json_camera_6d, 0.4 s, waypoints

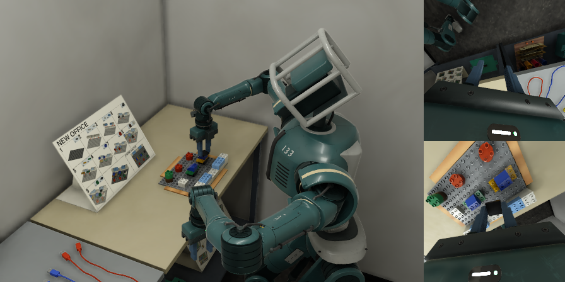R -32 41 1850, 0 84 54, 73 -36 57, 31. L -30 331 1361, -1 85 52, -81 30 -51, 46. Base. Camera 1103, 1 -85 -52
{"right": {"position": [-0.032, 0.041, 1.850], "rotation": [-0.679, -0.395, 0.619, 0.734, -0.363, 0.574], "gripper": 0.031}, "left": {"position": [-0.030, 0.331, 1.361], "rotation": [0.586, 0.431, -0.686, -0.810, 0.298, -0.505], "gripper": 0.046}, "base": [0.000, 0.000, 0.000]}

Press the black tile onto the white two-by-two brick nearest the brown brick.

{"right": {"position": [-0.092, 0.098, 1.791], "rotation": [-0.865, -0.272, 0.422, 0.502, -0.454, 0.736], "gripper": 0.000}, "left": {"position": [-0.030, 0.331, 1.361], "rotation": [0.586, 0.432, -0.685, -0.810, 0.299, -0.505], "gripper": 0.046}, "base": [0.000, 0.000, 0.000]}
